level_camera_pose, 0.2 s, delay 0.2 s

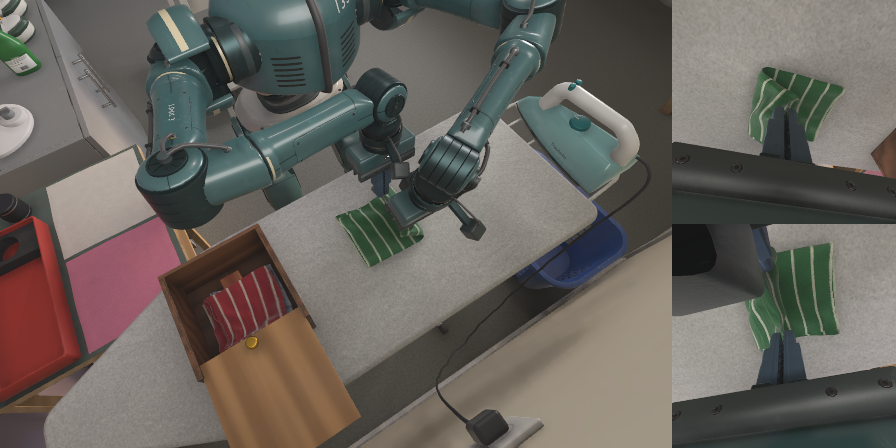R 51 602 370, 5 99 -15, -86 -3 -50, 3. L 98 601 301, -11 99 12, -86 -4 -50, 3. Base. Camera 813, -5 90 44, 100 6 0
R513650343505599485414497450003 L525650325489599512414496450003 B500500500

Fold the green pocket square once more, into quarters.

R501661336507599487414499450000 L513661318492599513414500449005
